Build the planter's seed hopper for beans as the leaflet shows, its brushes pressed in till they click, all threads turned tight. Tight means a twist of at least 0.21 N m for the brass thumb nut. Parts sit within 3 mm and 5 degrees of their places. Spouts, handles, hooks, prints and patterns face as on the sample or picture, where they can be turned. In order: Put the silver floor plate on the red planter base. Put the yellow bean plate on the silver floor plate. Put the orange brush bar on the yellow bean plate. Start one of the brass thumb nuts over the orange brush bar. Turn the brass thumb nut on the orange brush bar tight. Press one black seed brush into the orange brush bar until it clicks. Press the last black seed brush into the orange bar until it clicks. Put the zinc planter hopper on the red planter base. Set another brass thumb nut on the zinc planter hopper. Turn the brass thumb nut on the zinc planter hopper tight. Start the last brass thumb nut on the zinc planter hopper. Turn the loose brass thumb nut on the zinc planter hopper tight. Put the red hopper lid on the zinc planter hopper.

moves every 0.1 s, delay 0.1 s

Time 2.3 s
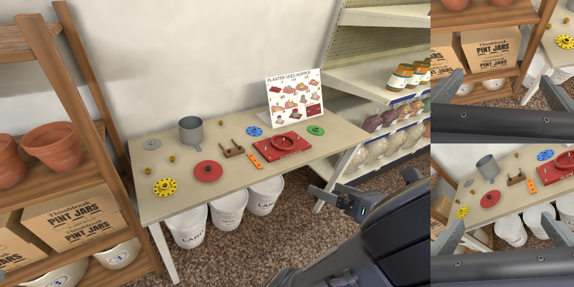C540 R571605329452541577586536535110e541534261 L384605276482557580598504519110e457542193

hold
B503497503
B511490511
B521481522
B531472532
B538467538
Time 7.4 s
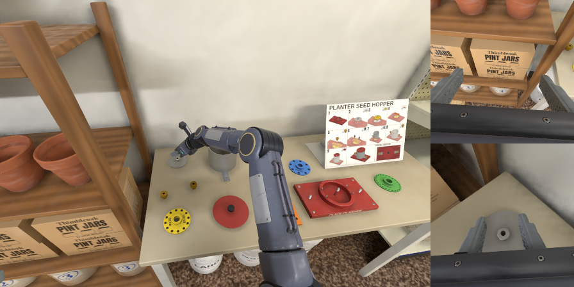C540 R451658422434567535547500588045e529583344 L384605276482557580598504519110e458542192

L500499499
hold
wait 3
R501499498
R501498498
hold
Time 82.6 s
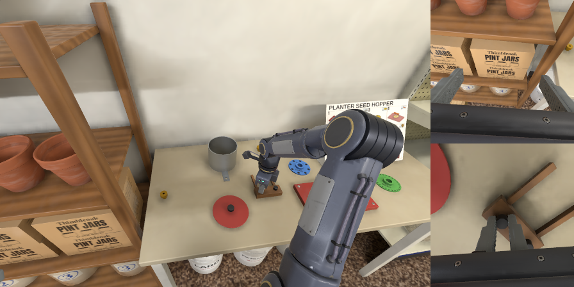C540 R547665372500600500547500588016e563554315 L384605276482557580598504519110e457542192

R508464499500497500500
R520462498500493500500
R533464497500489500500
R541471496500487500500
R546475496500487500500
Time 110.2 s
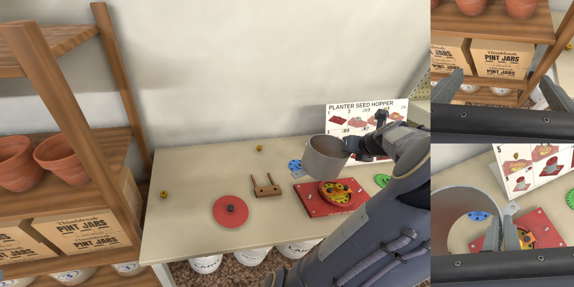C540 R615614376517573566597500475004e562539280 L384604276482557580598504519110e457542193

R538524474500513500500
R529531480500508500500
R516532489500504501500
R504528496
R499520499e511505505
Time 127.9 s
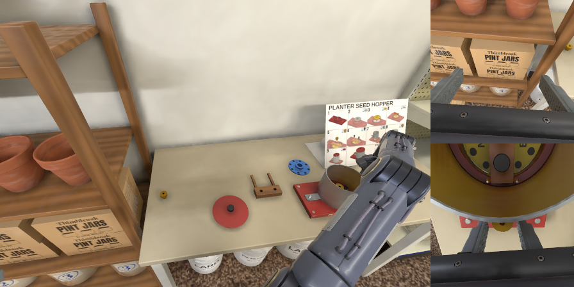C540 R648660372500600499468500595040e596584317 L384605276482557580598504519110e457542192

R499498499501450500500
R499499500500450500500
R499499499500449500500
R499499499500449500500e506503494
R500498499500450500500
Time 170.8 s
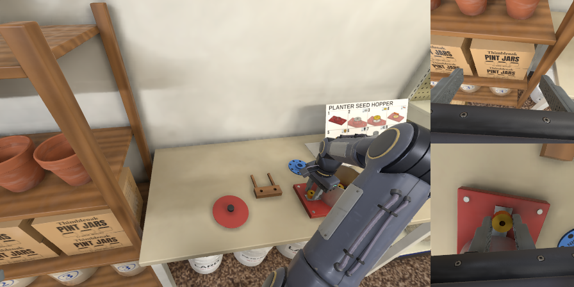C540 R593661364500600500469500595029e577554304 L384605276482557580598504519110e457542193

R500499500500553499500
R500499500500554500500e495499503
R500499500500553500500
R500499500500554500500
R500499499500553500500
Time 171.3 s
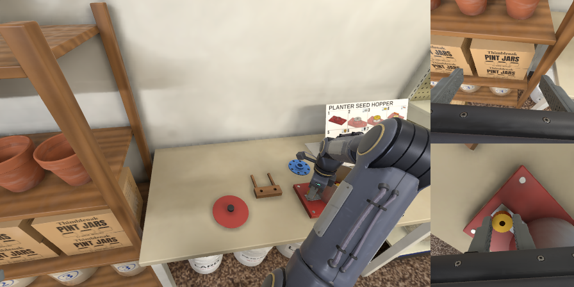C540 R593661364500600500564500577029e573553306 L384605276482557580598504519110e457542192

R500499499500550500500
R500499499500544500500
R500499499500530500500e498500501
R499499499500515500500
hold
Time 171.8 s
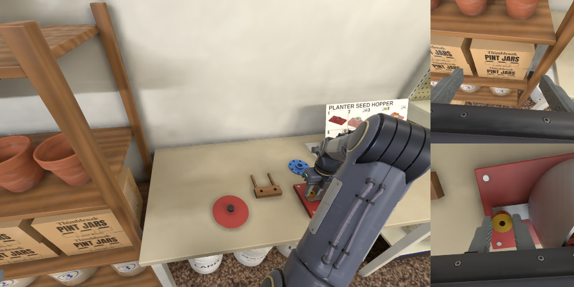C540 R593661364500600500600500505029e570552308 L384605276482557580598504519110e457542192

hold
hold
hold
hold
R498499499
hold
hold
R498499499500500500511
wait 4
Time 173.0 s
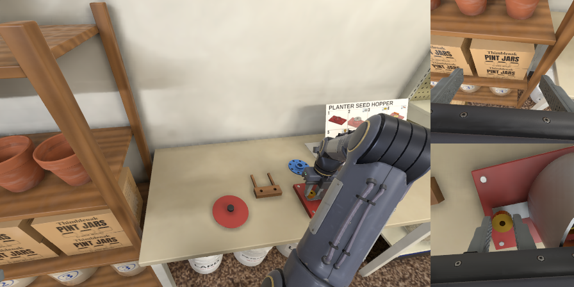C540 R593660364500600500600500502037e569552308 L384605276482557580598504519110e457542192

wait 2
R499499498
R499499498500491500500
R500499499500476500500
R500500500500462500500
R500500500500453500500
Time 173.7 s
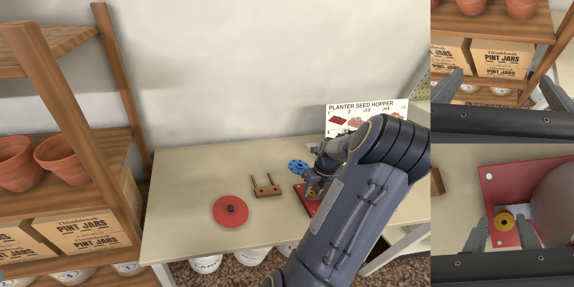C540 R593660364500600500598500519040e570552308 L384605276482557580598504519110e457542192

R500499499500447500500
R499499499500446500500
R499499499500446500500e510502495
R499499499500445500500
R500499499500445500500
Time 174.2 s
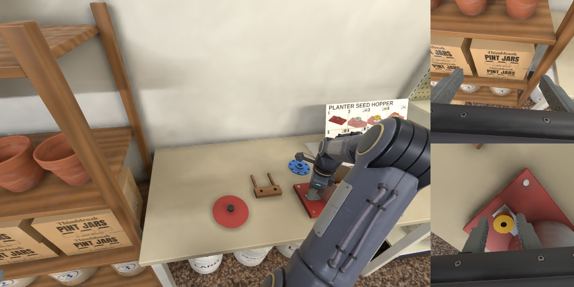C540 R593661364500600500541500591040e574553306 L384605276482557580598504519110e457542192

R500500500500446500500
R500500499500446500500
R500499499500445500500
R500499499500446500500
R499499499500445500500e510504495
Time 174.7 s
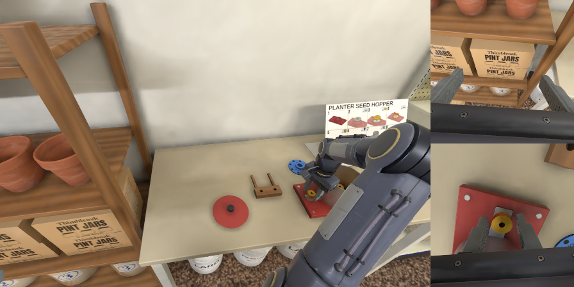C540 R593661364500600500444500583040e577554304 L384605276482557580598504519110e457542192

R500499499500446500500
R500499499500446500500
R499499500500446500500
R499500500500445500500
R500500499500446500500
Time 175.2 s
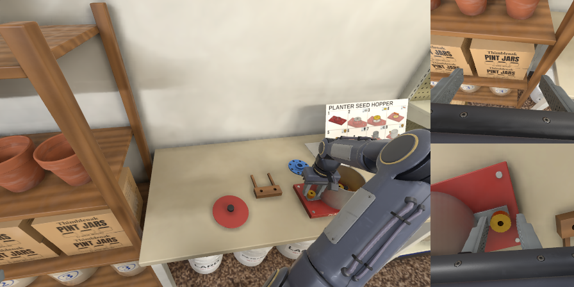C540 R593661364500600500400500504040e581556301 L384605276482557580598504519110e457542192

R500499499500446500500e509505495
R499499499500446500500
R500499499500446500500
R500499499500450500500
R499499500500455500500
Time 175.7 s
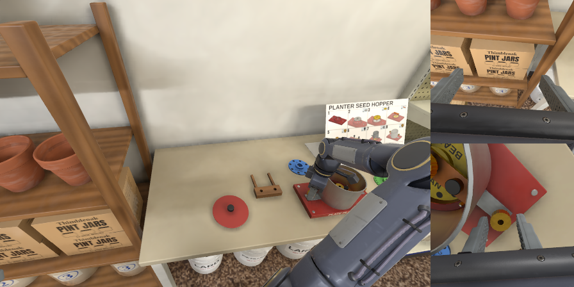C540 R593660364500600500444500417040e586558299 L384605276482557580598504519110e457542192

R499500500500468500500
R500500499500486500500
R500499499
hold
R499499500501500500460
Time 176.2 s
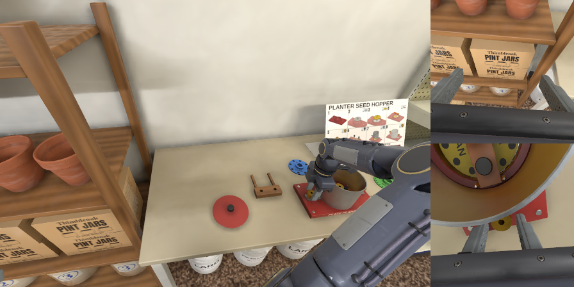C540 R593661364500600499498499400040e588559299 L384605276482557580598504519110e457542192

hold
hold
hold
hold
hold
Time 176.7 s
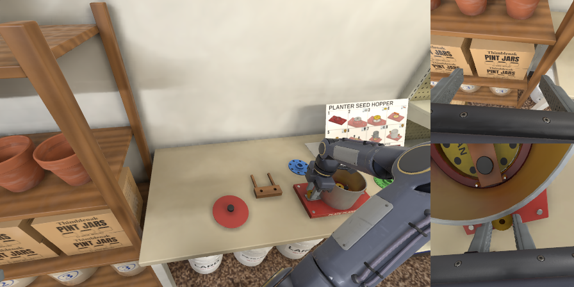C540 R593661364500600500498500400029e588559298 L384605276482557580598504519110e457542192

R500499499500509500500e501501500
R500499499499524500500
R500499499499538500500
R499499498500548500500
R499499498500553500500
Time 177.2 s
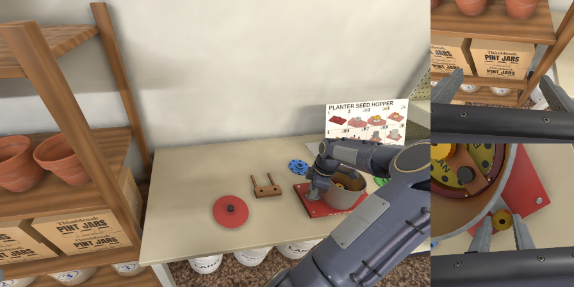C540 R593661364500600500457500410028e587558299 L384605276482557580598504519110e457542192

R499499498499553500500
R499499497499554500500e494497503
R499499497499554500500
R498499497499555500500
R498499496499555500500
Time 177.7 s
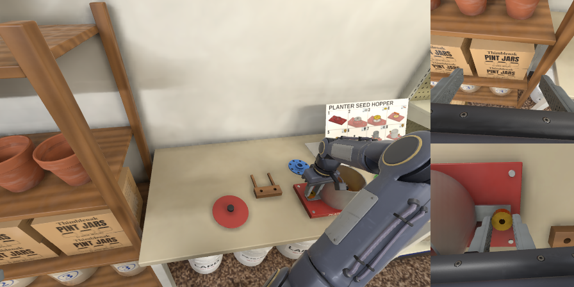C540 R593661364500600500402500479028e582556301 L384605276482557580598504519110e457542192

R497499496500555501500
R497499496500554501500
R496499496499555501500e495498503
R496499497499555501500e496499503
R496499497499554502500
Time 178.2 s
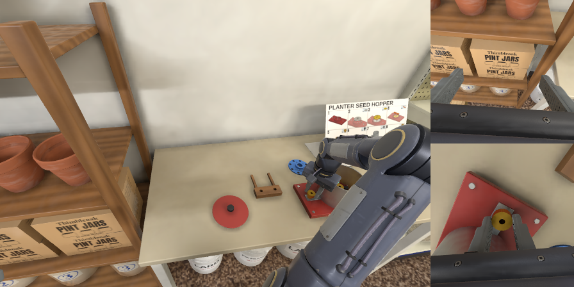C540 R594661364501600501432500573028e578554303 L384605276482557580598504519110e457542192

R495499497500554502500
R495499498500554501500
R495498498500554501500
R495498499500554501500
R495498499500554501500
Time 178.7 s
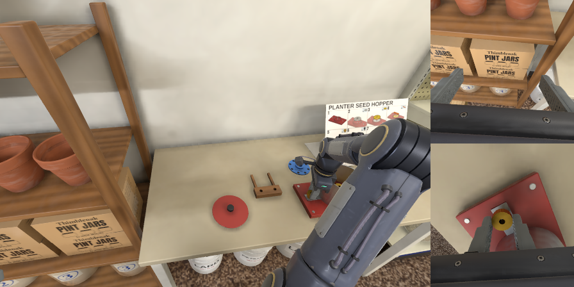C540 R594661363501600500536500593028e574553305 L384605276482557580598504519110e457542192

R495498500501554501500e495498502
R495498500501554501500e496499502
R496498500501551501500
R496498501501544500500
R496498501501531500500
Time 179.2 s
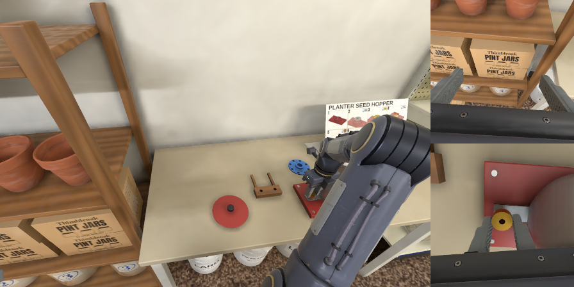C540 R593661363500600499598500522028e571552307 L384605276482557580598504519110e457542192

R497498501501514500500
hold
hold
R497498501500499500511
hold
hold
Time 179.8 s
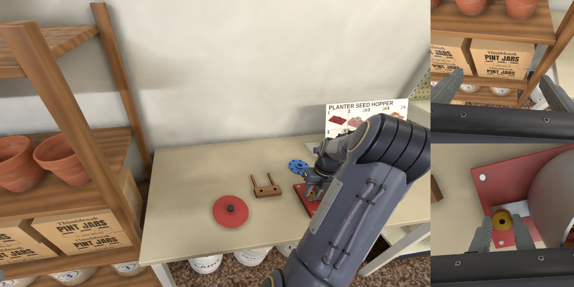C540 R593661363500600499600500501028e569552308 L384605276482557580598504519110e457542192

hold
hold
hold
R500499499500498500500
R500499499500484500500
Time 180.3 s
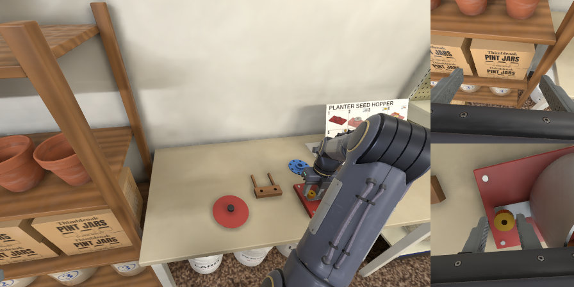C540 R593660364500600499600500502039e569552308 L384605276482557580598504519110e457542192

R500499499501469500500
R499500499501456500500
R500500499500449500500
R500499500499446500500
R500499500500445500500e510503495
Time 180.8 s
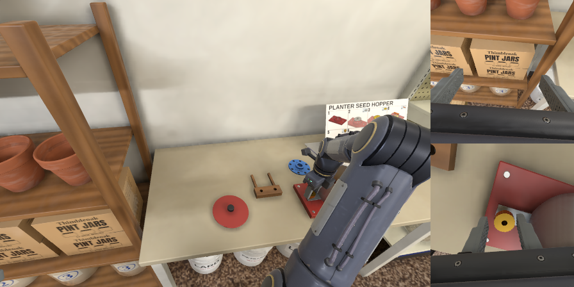C540 R593660363500600500581500559039e571552307 L384605276482557580598504519110e457542192

R499499499500446500500
R500499499500447500500
R499499500500445500500
R499500499500445500500
R500500499500446500500
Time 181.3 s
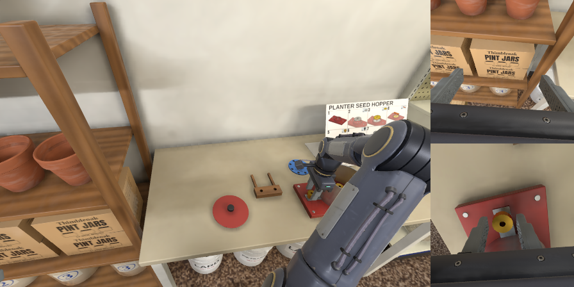C540 R593660364500600500491500600039e575553305 L384605276482557580598504519110e457542192

R500499499500445500500e510503496
R500499499500446500500
R500499499500446500500
R499499500500446500500
R499499500500445500500
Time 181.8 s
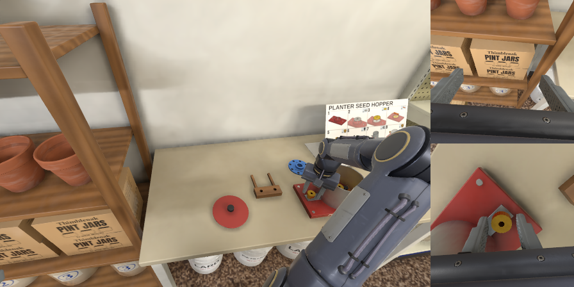C540 R593661364500600500416500553039e580555302 L384605276482557580598504519110e457542192

R500500499500447500500
R500499499500446500500e509505495
R499499499500446500500
R500499499500446500500
R500499499500445500500
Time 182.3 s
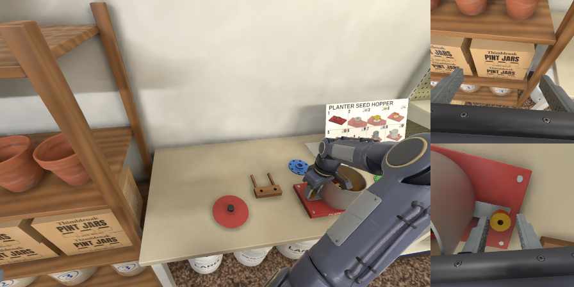C540 R593660364500600500415500447039e584557300 L384605276482557580598504519110e457542192

R499499500500446500500
R499500499500451500500e510505496
R500500499500462500500
R500499499500478500500
R499499500500492500500
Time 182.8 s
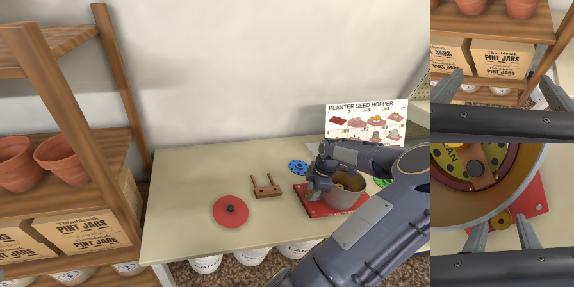C540 R593661364500600500485499401039e588559298 L384605276482557580598504519110e457542192

hold
R499499499501500500460
R500499499
hold
hold
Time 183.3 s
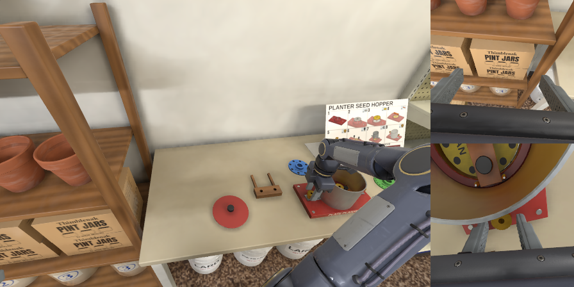C540 R593661364500600500498500400039e588559298 L384605276482557580598504519110e457542192

hold
hold
R499499499499503500500
R499499499499516500500
R499499499500532500500
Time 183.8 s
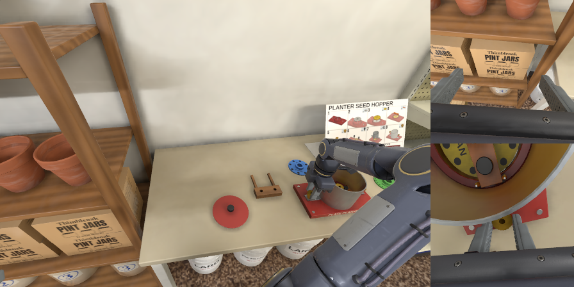C540 R593661364500600500497500400028e588559298 L384605276482557580598504519110e457542192

R499499498500543500500
R499499498500552500500
R499499498499554500500e493497503
R499499498499554500500
R499499497500554500500
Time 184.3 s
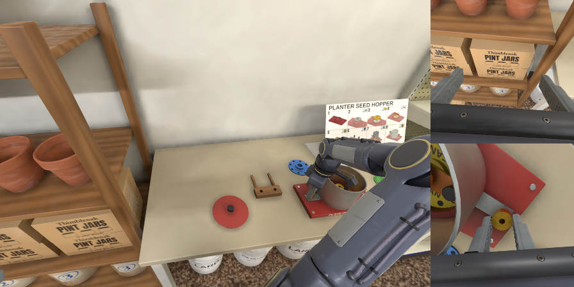C540 R593661364500600500425500434028e584557300 L384605276482557580598504519110e457542192

R498499497500555500500
R498499497499556500500
R497499497499555500500
R497499497499555500500e495498503
R497499497499555501500
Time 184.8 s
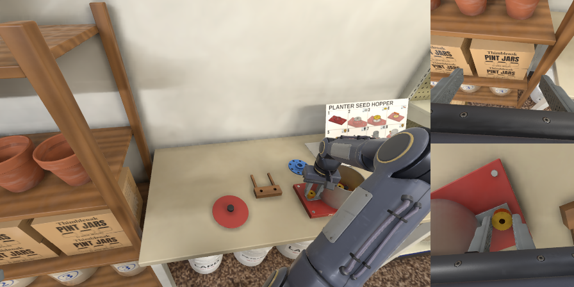C540 R593660364500600500402500519028e579555302 L384605276482557580598504519110e457542192

R496499497499555501500
R496499497500556501500
R496499497500556501500
R495499498500554501500
R495499498500554501500
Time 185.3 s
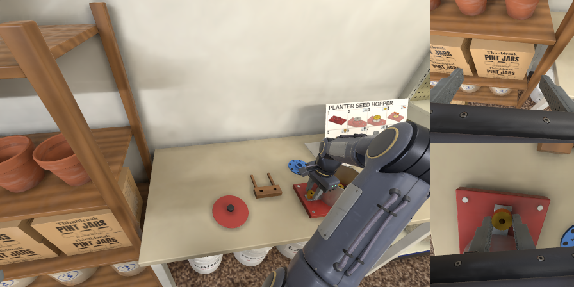C540 R594661364501600500476500597028e576553304 L384605276482557580598504519110e457542192

R495499499500555501500e495499503
R495499499500555501500
R495499499501555501500
R495499500501555501500
R496499500501553501500
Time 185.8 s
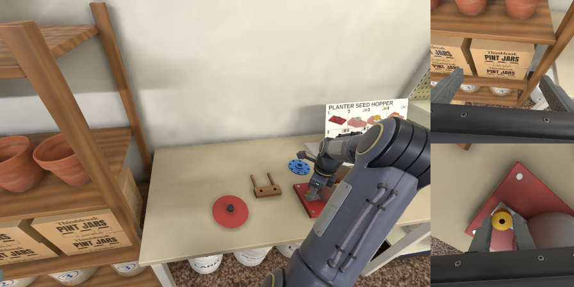C540 R593661363501600499570500571028e572553306 L384605276482557580598504519110e457542192

R496499500501548501500
R496499501500539500500
R497499501500523500500
hold
R497499501501501500500
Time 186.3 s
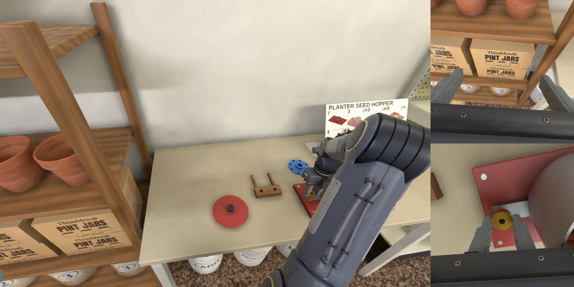C540 R593661363500600499600500503028e569552308 L384605276482557580598504519110e457542192

hold
hold
R497499501501500500511
hold
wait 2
R498499500500499500500
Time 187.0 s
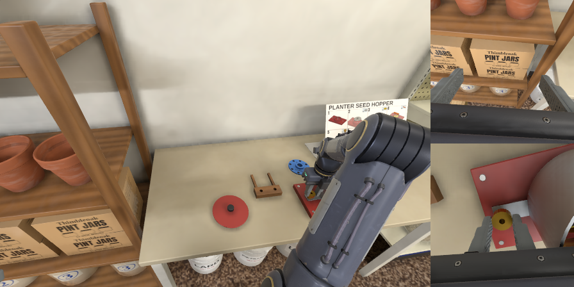C540 R593661363500600500600500501032e569552308 L384605276482557580598504519110e457542193

hold
R500499499500497500500
R500499500500484500500e506501497
R500499500500469500500
R500499499500457500500
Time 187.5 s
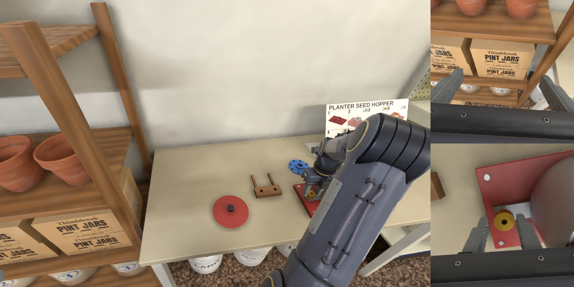C540 R593661364500600499599500512039e570552308 L384605276482557580598504519110e457542192

R499499499500449500500
R499499499500445500500
R500499499500445501500
R500499499500446501500
R500499500500445500500
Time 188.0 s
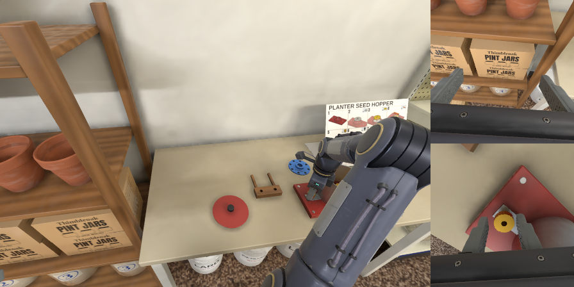C540 R593660363500600499550500586039e573553306 L384605276482557580598504519110e457542192

R499499500500445500500e509503495
R499500499500446500500
R500500499500445500500
R500499499500446500500
R500499499500445500500
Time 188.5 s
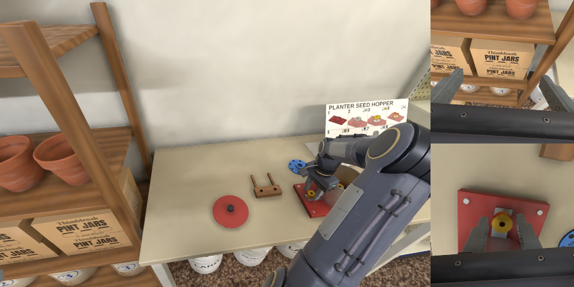C540 R593660364500600500461500592039e577554304 L384605276482557580598504519110e457542192

R500499499500446500500
R499499500500446500500e510504495
R499499500500446500500
R500500499500446500500
R500500499500445500500
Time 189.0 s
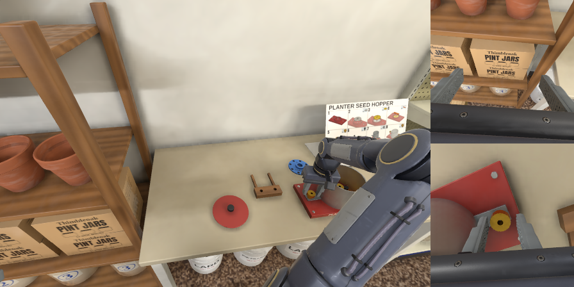C540 R593660364500600500401500515039e581555301 L384605276482557580598504519110e457542192

R500499499500446500500
R499499499500445500500
R499499499500446500500
R499499499500448500500e511506495
R500499500500452500500
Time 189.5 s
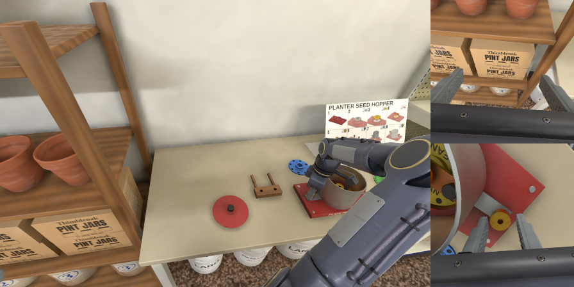C540 R593660364500600500436500423039e585557300 L384605276482557580598504519110e457542192

R500500500500461500500
R500500500500478500500
R500499499500493500500
hold
R499499499500500500460
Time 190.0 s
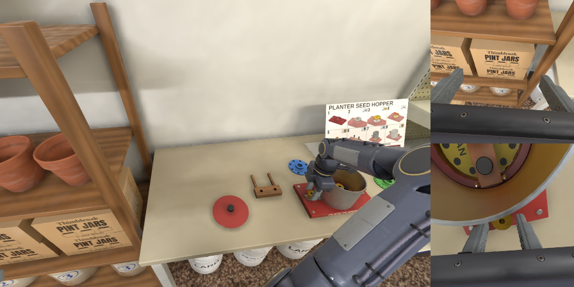C540 R593661364500600500498500400039e588559298 L384605276482557580598504519110e457542192

hold
hold
hold
hold
hold
R499499499500503500500
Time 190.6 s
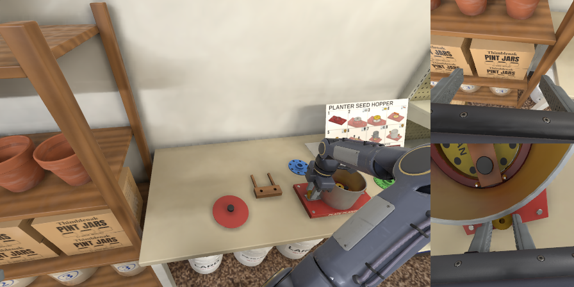C540 R593660364500600500498500400028e588559298 L384605276482557580598504519110e457542192

R499499499500517500500
R499499499500534500500
R499499498500545500500
R499499498500551500500
R499499498500555500500
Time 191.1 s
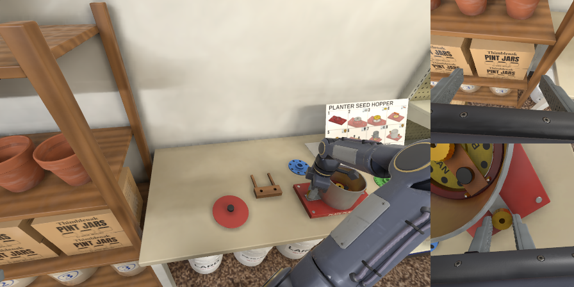C540 R593660364500600500456500410028e586558299 L384605276482557580598504519110e457542192

R499499497500555500500
R499499497500554500500e494497502
R498499497499555500500
R498499497499555500500
R497499496499555500500
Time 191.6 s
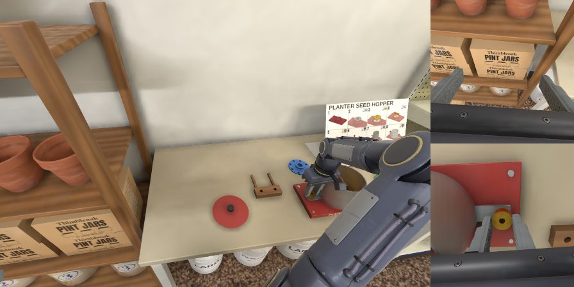C540 R593660364500600501402500480028e582556301 L384605276482557580598504519110e457542192

R497499496499556500500
R497499496499556500500
R496499497499555501500e495498503
R496499497500556501500e496498502
R495499497500555501500
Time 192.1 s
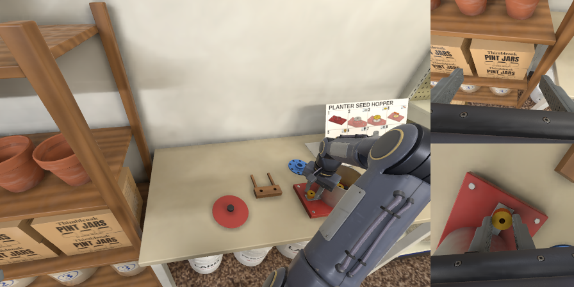C540 R594660364501600500440500580028e577554303 L384605276482557580598504519110e457542192

R495499498500554501500
R496499498500554501500
R496499499500556501500
R496499499500556501500
R496499499500553501500
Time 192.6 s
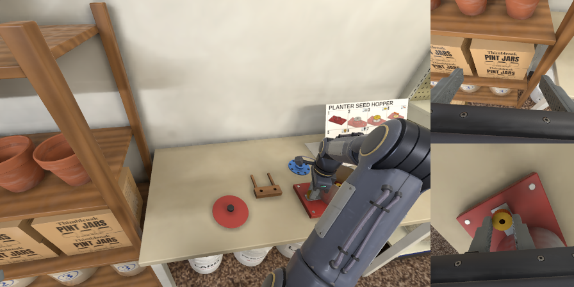C540 R593661364501600500538500592028e573553306 L384605276482557580598504519110e457542192

R496499499501549501500e496499502
R497499499501546501500e497499501
R497499499500540501500
R497499498499534500500
R497499498500527500500
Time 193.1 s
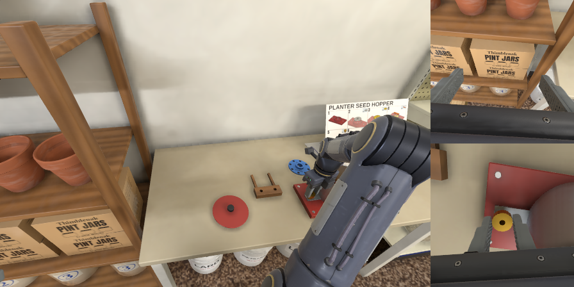C540 R593661364500600500593500537029e571552307 L384605276482557580598504519110e457542192

R497499498500519501500
R497499498500511501500
hold
hold
R497499499500501501512
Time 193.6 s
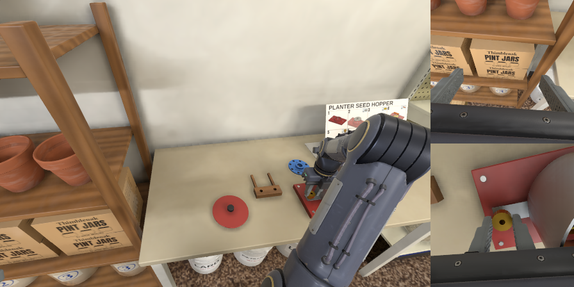C540 R593661364500600500600500502028e569552308 L384605276482557580598504519110e457542192

hold
hold
R497499499499500500500
hold
hold
hold
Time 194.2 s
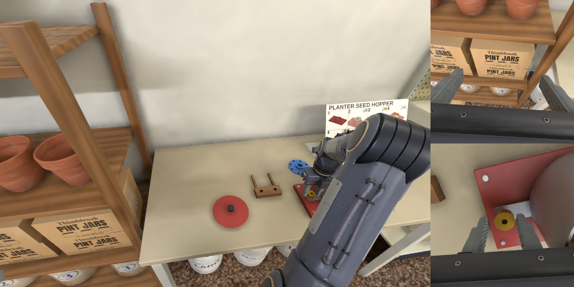C540 R593661364500600499600500502040e569552308 L384605276482557580598504519110e457542192

R500498499501498500500
R500498499501495500500
R500497499500491500500
R500497500500487500500
R500496500500484500500
